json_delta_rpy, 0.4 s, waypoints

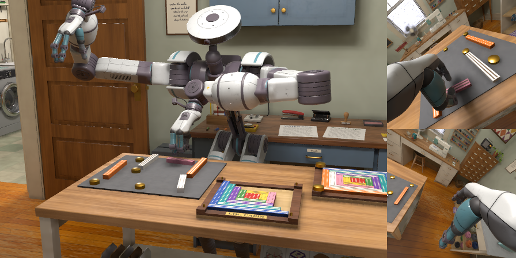R 633 -407 1257, 0 0 -100, 100 0 0, 119, tips 21 -14 152, 30 130 154, 6 130 155. L 610 72 901, 4 0 -100, -99 -10 -4, 12, tips 24 -35 133, 26 -80 136, 9 -55 93. Base. Camera 2043 884 1383, -86 -45 -23, -46 89 -1

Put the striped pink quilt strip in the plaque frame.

{"right": {"position": {"x": -0.7, "y": 0.9, "z": 0.8}, "rotation": {"roll": 0.0, "pitch": -0.1, "yaw": 0.0}, "thumb": {"thumb_x": -0.1, "thumb_y": 0.0, "thumb_z": 0.0}}, "left": {"position": {"x": -1.3, "y": -2.1, "z": -20.1}, "rotation": {"roll": 0.3, "pitch": 0.3, "yaw": 0.8}, "index": {"index_x": 0.0, "index_y": 1.0, "index_z": 0.0}, "middle": {"middle_x": 0.0, "middle_y": 0.0, "middle_z": 0.1}}}
